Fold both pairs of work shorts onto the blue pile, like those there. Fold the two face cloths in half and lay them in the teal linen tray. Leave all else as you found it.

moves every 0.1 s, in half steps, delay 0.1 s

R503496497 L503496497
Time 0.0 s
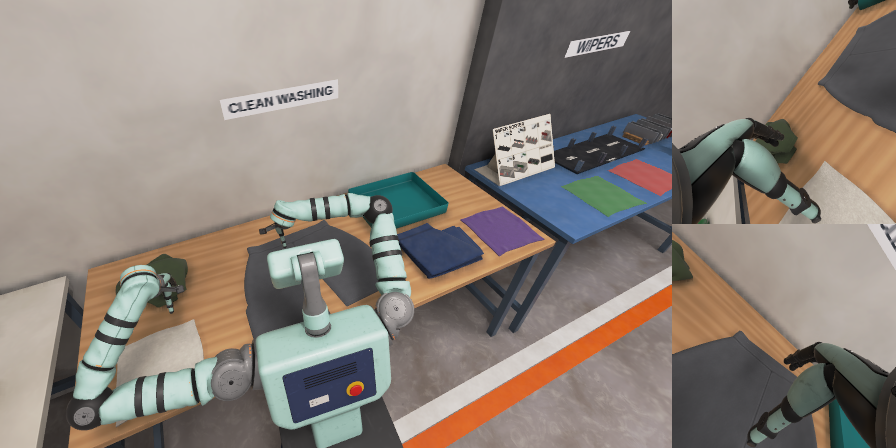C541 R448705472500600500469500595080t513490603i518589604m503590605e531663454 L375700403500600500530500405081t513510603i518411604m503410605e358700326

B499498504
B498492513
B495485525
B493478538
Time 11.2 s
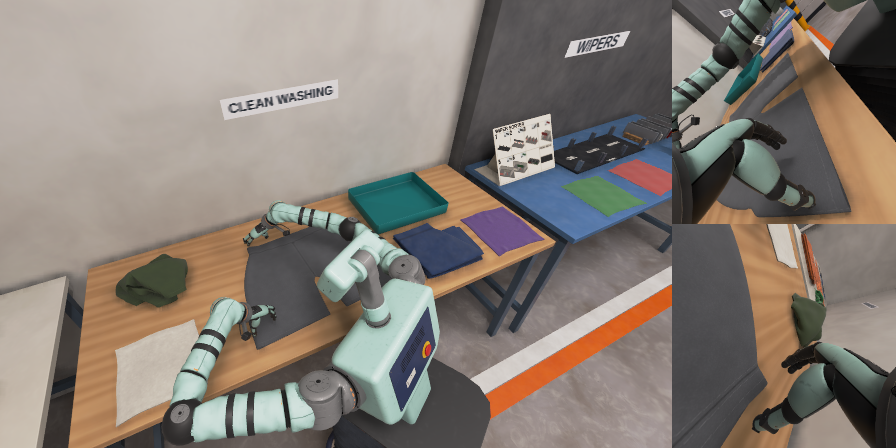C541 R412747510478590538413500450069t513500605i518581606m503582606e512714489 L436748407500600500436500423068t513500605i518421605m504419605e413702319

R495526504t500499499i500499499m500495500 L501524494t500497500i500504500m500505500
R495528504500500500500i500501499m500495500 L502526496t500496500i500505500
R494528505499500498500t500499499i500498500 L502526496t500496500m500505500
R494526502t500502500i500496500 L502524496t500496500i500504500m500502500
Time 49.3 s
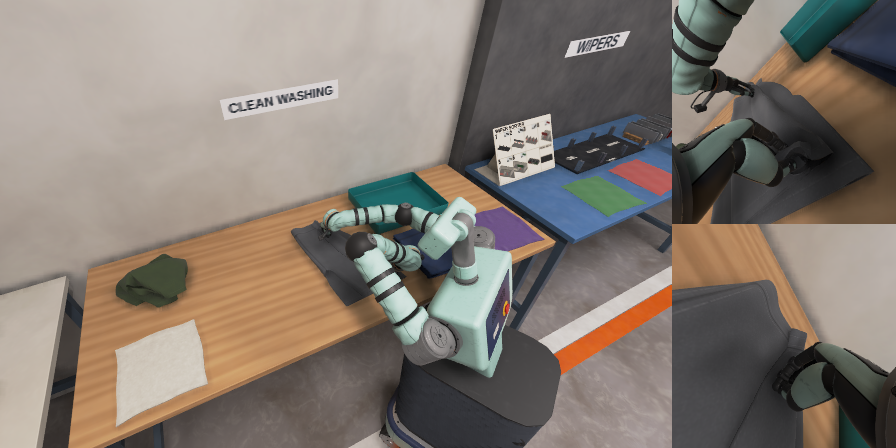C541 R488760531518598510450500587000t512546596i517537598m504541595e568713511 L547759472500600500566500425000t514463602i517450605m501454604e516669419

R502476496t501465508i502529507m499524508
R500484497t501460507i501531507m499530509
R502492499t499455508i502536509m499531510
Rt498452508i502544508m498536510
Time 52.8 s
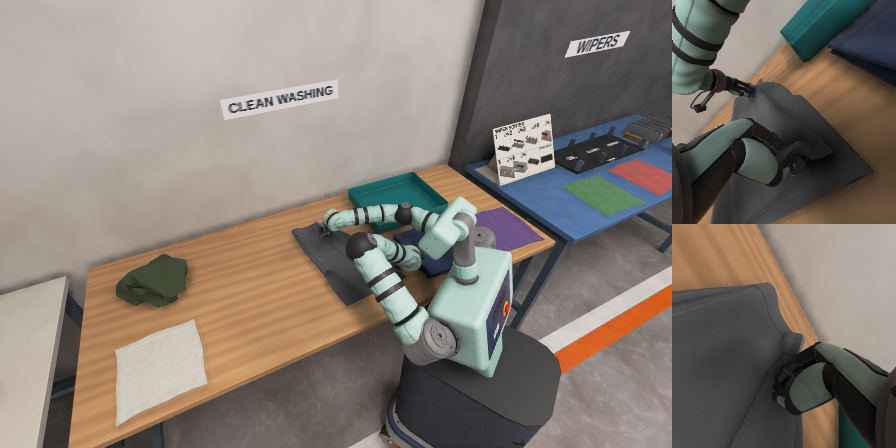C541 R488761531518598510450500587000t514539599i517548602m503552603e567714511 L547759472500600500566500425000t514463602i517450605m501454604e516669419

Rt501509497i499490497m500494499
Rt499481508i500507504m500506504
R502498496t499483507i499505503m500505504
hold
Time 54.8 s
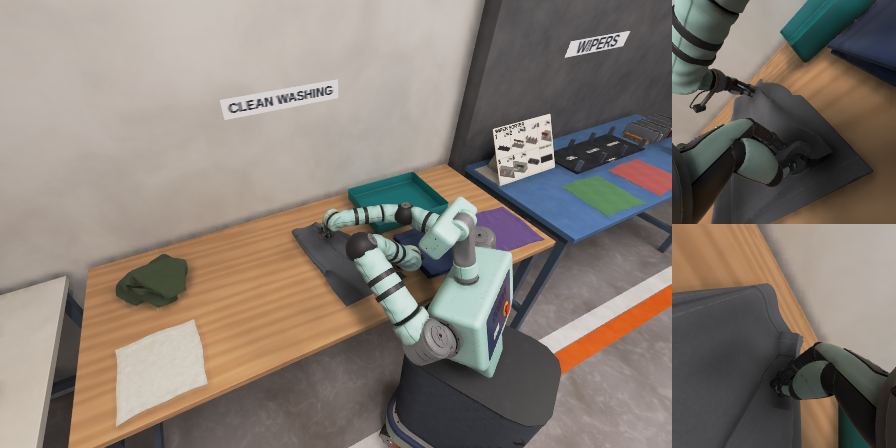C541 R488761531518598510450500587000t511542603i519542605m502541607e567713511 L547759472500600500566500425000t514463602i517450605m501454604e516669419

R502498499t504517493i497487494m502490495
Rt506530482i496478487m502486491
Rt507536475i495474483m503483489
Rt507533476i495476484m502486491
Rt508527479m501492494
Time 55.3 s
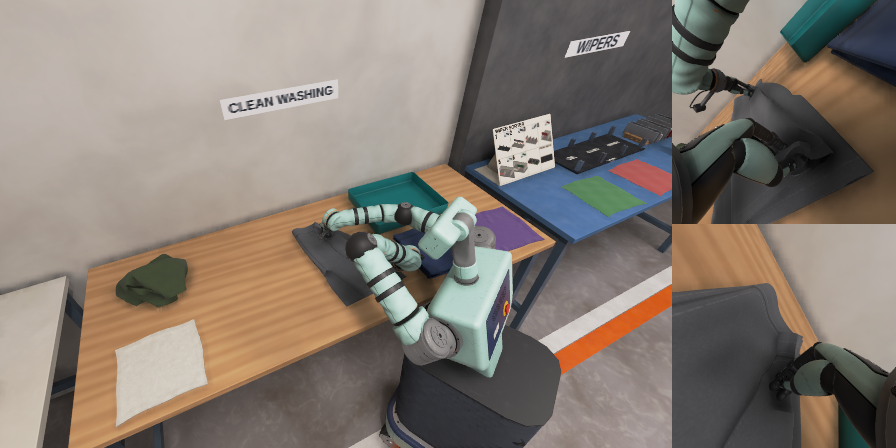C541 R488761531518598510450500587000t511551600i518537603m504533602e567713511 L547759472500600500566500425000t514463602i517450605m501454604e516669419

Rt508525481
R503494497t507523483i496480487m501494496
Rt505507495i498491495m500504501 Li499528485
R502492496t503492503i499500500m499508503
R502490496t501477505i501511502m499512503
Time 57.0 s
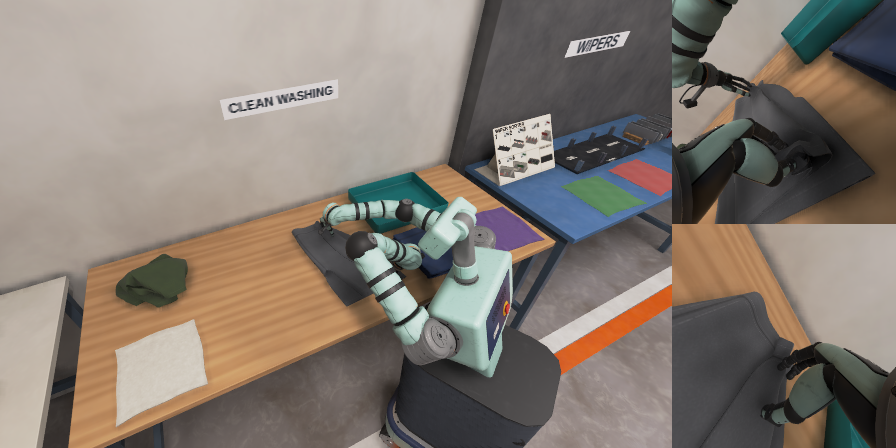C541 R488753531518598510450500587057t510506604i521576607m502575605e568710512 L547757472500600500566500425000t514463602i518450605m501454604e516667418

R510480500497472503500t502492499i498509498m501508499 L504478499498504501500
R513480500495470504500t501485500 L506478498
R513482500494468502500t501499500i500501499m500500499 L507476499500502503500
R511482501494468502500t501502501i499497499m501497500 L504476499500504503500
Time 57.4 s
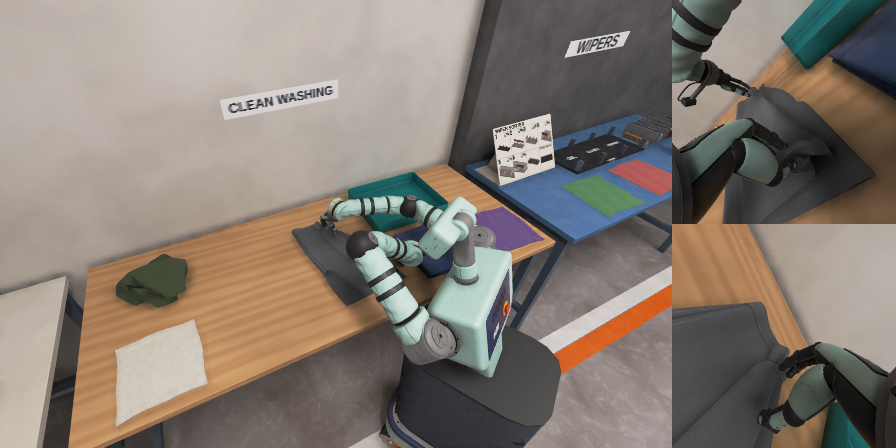C541 R489749531514598511435501576063t512502604i519578606m503578606e573709517 L548753472499600499565500424000t514463602i518450605m501454604e517665416

R510480500494470502500t501497500i499502499m501503500 L504476499498504501500
R510482500494470502500 L504476499498502501500
R511482501494468502500t500496500i500504500m500504500 L504476499500502503500
R511482501494468502500 L506476498500504503500
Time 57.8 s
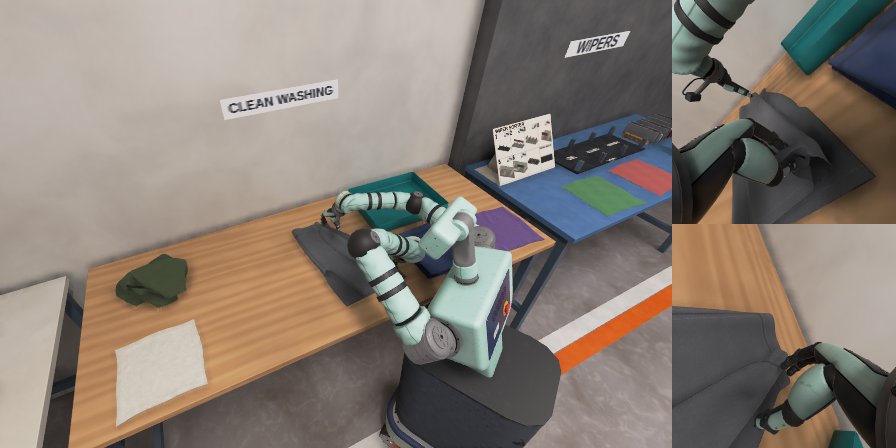C541 R492745532510599510417503555067t513500604i518579605m504580605e582709524 L548748472497600499563501422000t514463602i518450605m501454604e518661414

R511482501495470504500 L506476498498504501500
R510480500495470504500 L504476499498502501500
R510482500494470502500t500501500 L504476499498502501500
R510482500494468502500t500507501i500496501m500498500 L504476499498504501500
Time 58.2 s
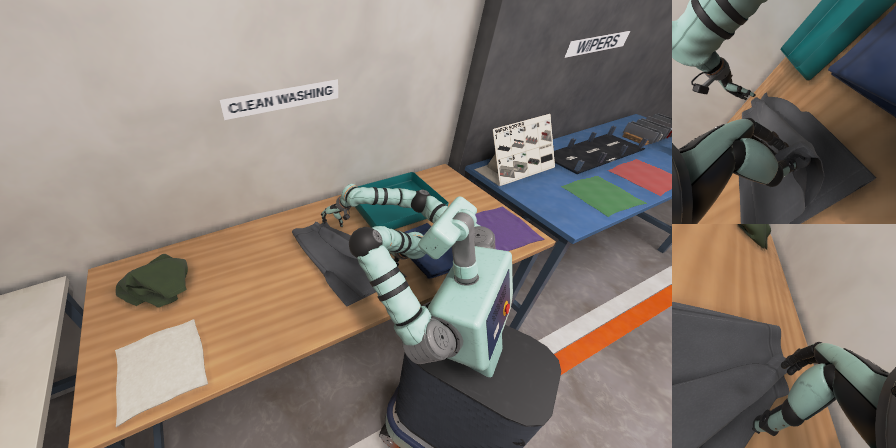C541 R493742532506600508407502537068t513499605i518579606m504579605e586709526 L549744473496600498561501421000t515463602i518450605m501454604e519659413

R510480500494468502500t500501500i500501500m500500499 L504476499500504503500
R511482501494470502500t500506500i500496500m500498500 L506476498500502503500
R510482500494470502500t500498499i500502499 L506476498498502501500
R508480501495470504500t500501500i500501500m500498500 L504476499498504501500
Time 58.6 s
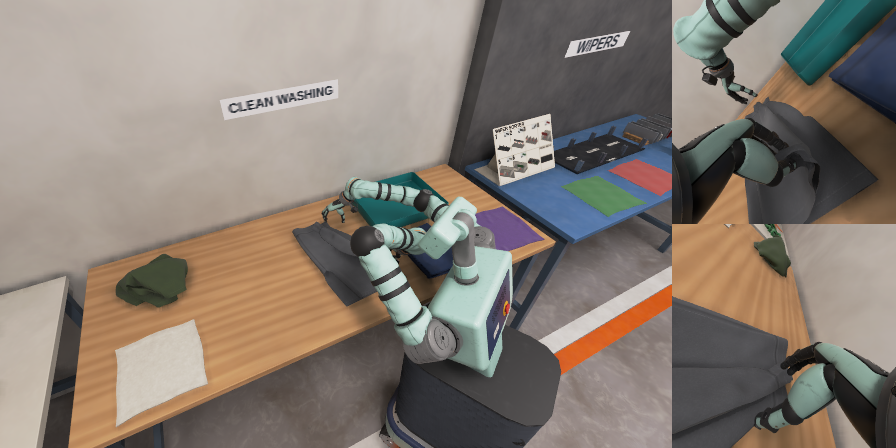C541 R496738533502600504401502510061t513504605i518577606m504578605e590711528 L550739473494600497559501419000t515463602i518450605m501454604e520656411

R508482501495468504500t500498500i500500499 L503476497
R510484500496468501500i500498500 L503476497500502503500
R509484498496474501500 L504480499
R506488498 L503488497498502501500
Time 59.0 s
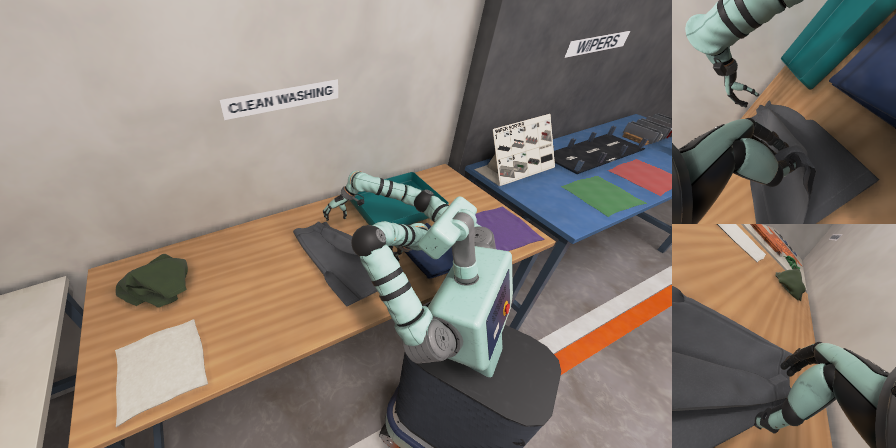C541 R497735534500600501401500488062t513502605i518577605m504577605e590711528 L551734473493600496557501418000t515463602i518450605m501454604e520655409

L502494496
hold
hold
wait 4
R501500479509492492500t500499500
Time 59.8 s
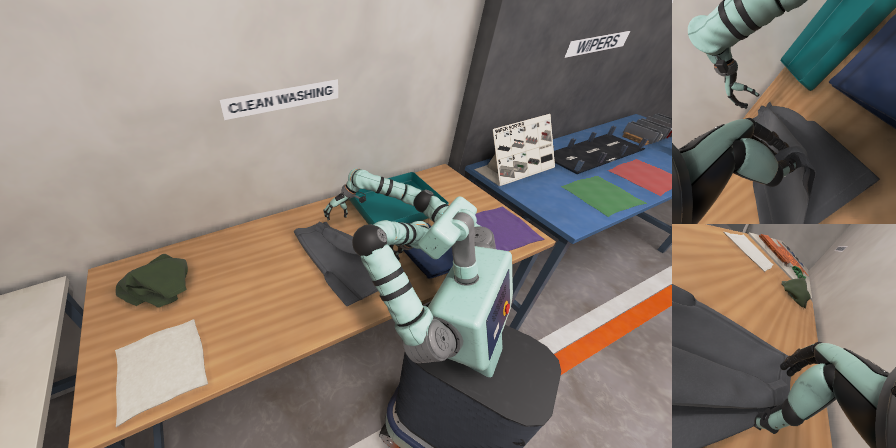C541 R498734534500600500401499483062t513502605i518576606m504577605e590711528 L551733473492600495557501418000t515463602i518450605m501454604e521654409

R499504462517486483500t500506500i500496500m500497500
R497504456519484479500t500501500i500499500m500498500
R497504456519484479500t500505500i500497500m500498500
R498504457520486481500t501516499i500489500m500493500
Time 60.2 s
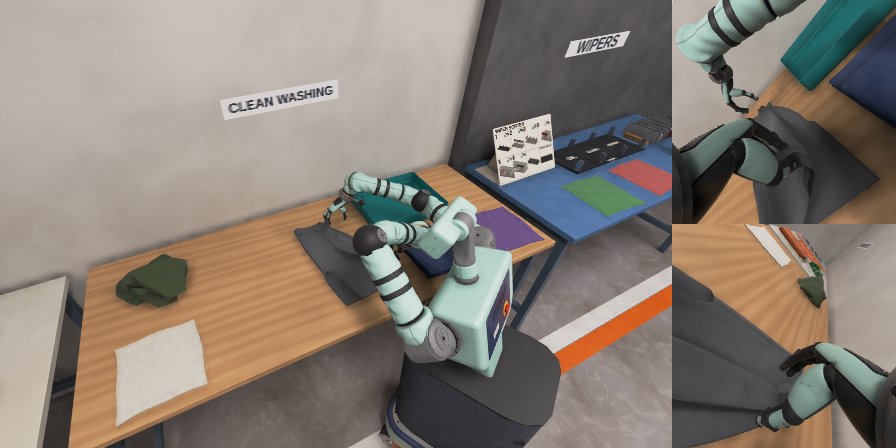C541 R498736528509599510404512475057t513505605i518574606m504575605e585709526 L551733473492600495557501418000t515463602i518450605m501454604e521654409

R500506456520486481500t500500499i499500500m500499500 L500498497
R500506456519484479500t500506500i500495500m500496500
R497504456519484479500t499495500i500503500m500500501
R499506454520484481500t500497500m500499500
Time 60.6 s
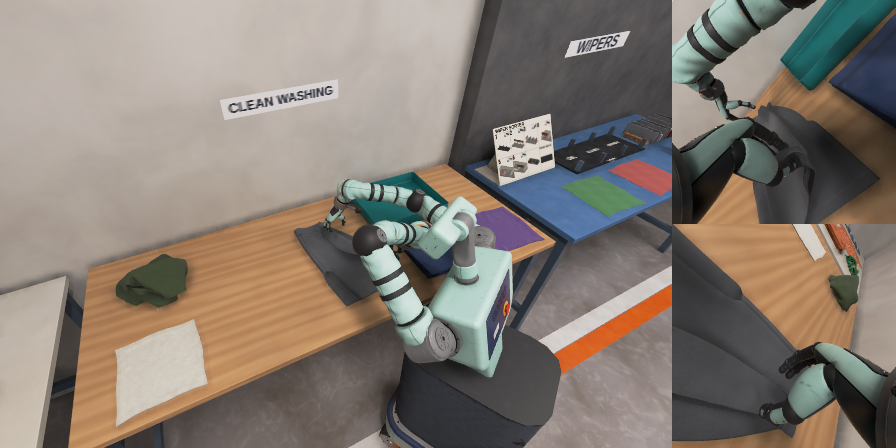C541 R498738519522594527410530467047t513511604i517570606m504571605e579706521 L551733473492600495557501418000t515463602i518450605m501454604e521654409

R499506454520484481500t500497500i500501500
R500506456519486479500t500499500m500499500
R500506456519486479500t500501500m500498500
R500506456520484481500t500504500m500499500
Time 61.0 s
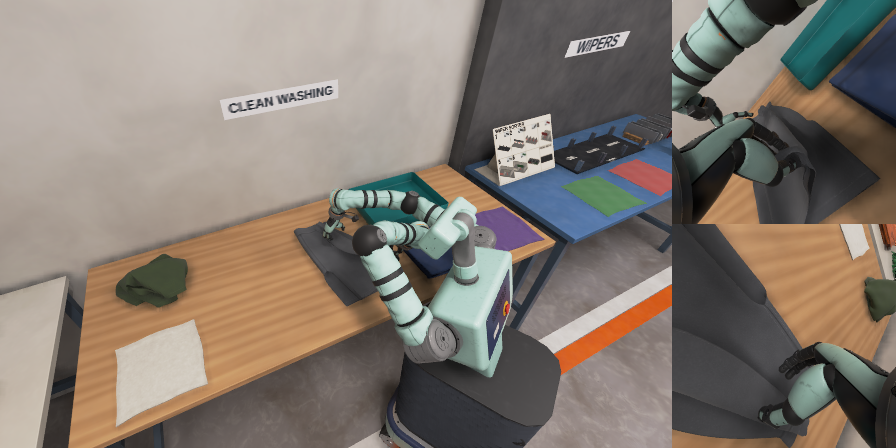C541 R498740510533583546422551463049t513509605i518570606m504570605e569703513 L551733473492600495557501418000t515463602i518450605m501454604e521654409

R500508456520484481500t501510499i500495499m500497499
R501508457519486482500t500501500i500500499m500499500
R502508462517486483500t500508499i500494499m500496499
R509520485511490488500t499496500i500500501m500500501
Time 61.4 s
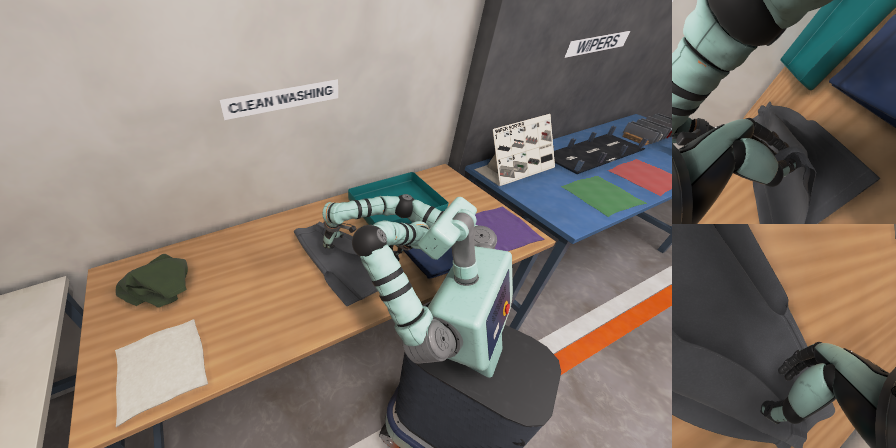C541 R497741502537571560434565464040t513515604i518567605m504568605e564702507 L551733473492600495557501418000t515463602i518450605m501454604e521654409

R516530513
R519534526i500502500
R519534526
R513520515
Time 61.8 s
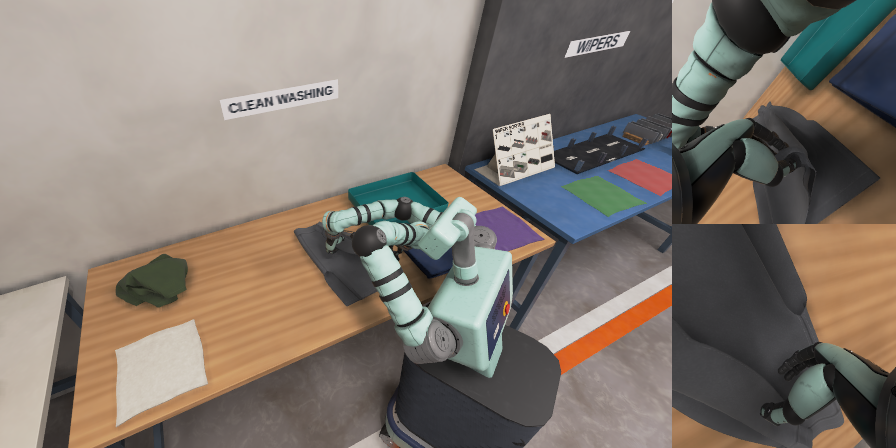C541 R500748503538566565439571464043t512512604i518567606m504568606e565705508 L551733473492600496557501418000t515463602i518450605m501454604e521654409

hold
hold
hold
hold
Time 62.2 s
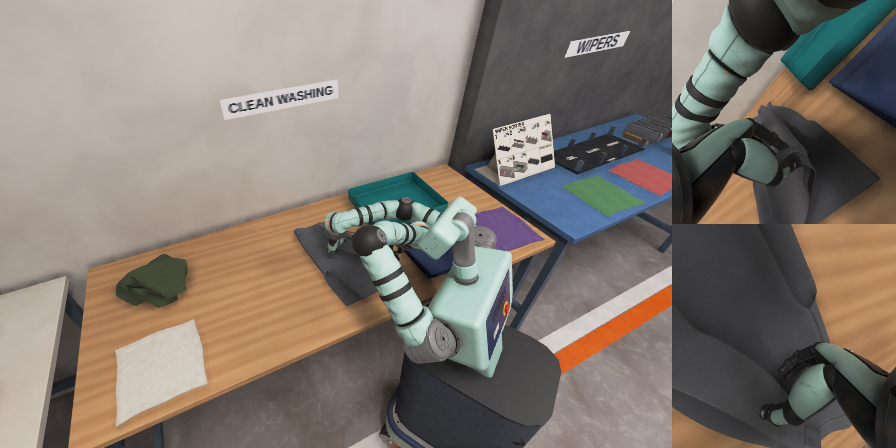C541 R501751505538566565439570464044t512511604i518568605m504568606e566707510 L551733473492600496557501418000t515463602i518450605m501454604e521654409

R504504502
R508510506
R508512509
R508510509
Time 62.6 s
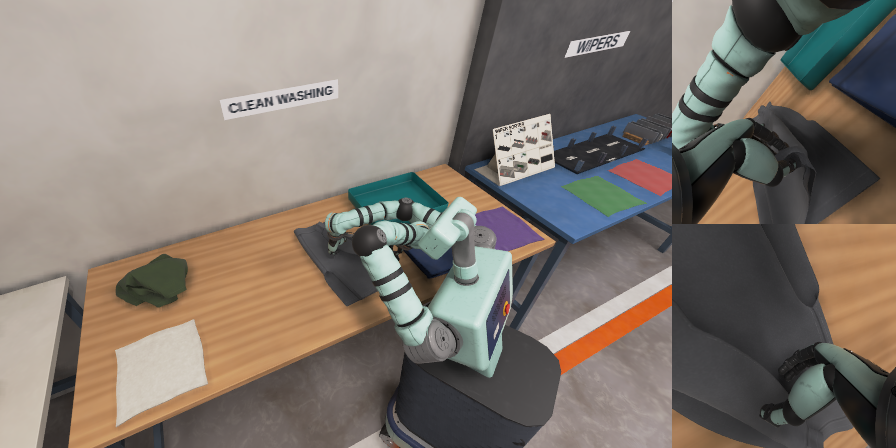C541 R502752506538566565439570464044t512511604i518568605m504568606e567708511 L551733473492600496557501418000t515463602i518450605m501454604e521654409

R512506508
R516500507
R518496509
R519494510
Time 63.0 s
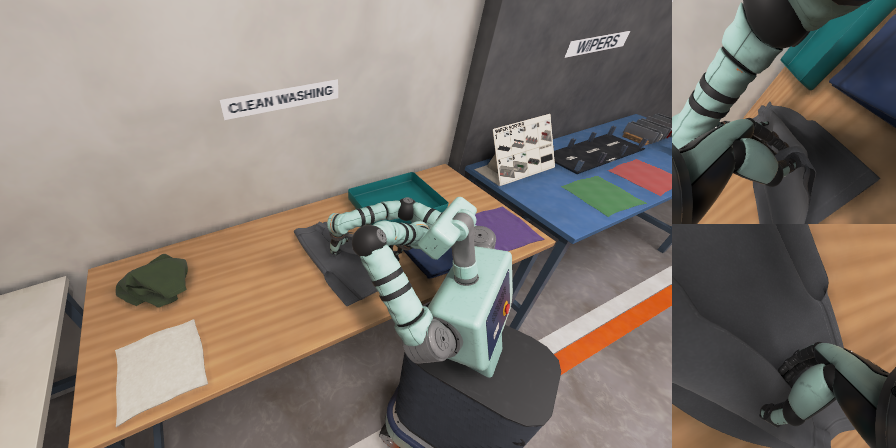C541 R504755509538566565439570464044t512511604i518568605m504568606e569709513 L551733473492600496557501418000t515463602i518450605m501454604e521654409

R518494509
R515496509
R509496505
hold
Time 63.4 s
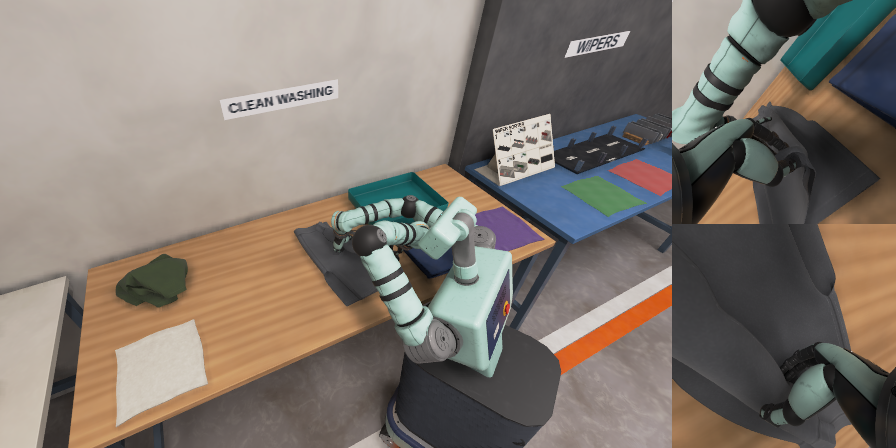C541 R507754511537566565439570464044t512511604i518568605m504568606e572709516 L551733473492600496557501418000t515463602i518450605m501454603e521654409

hold
hold
R499496483496506495500
R497494468492510494500
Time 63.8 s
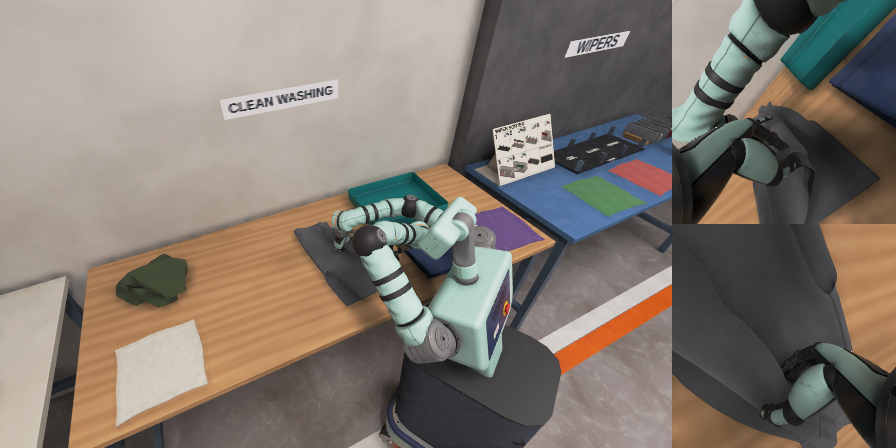C541 R508754511538566565439571464044t512511604i518568605m504568606e573709516 L551733473492600495557501418000t515463602i518450605m501454603e521654409

R496492464492512494500
R498492466492512494500
R507492471492510494500
R517492476494510492500t500501500i500499500
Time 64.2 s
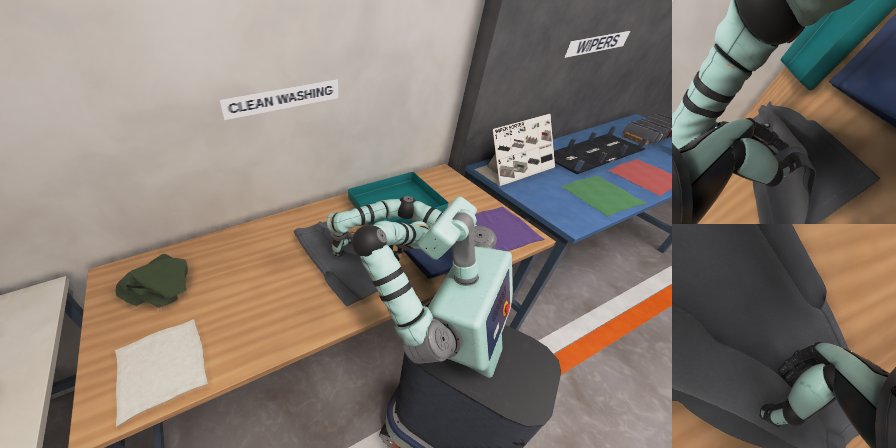C541 R507753504548567557440572465044t512511604i518568605m504568606e568707512 L551733473492600496557501418000t515463602i518450605m501454603e521654409

R522492477494510492500
R522492477494510492500m500499499
R521492478494510492500
R521494478492510494500t500501500
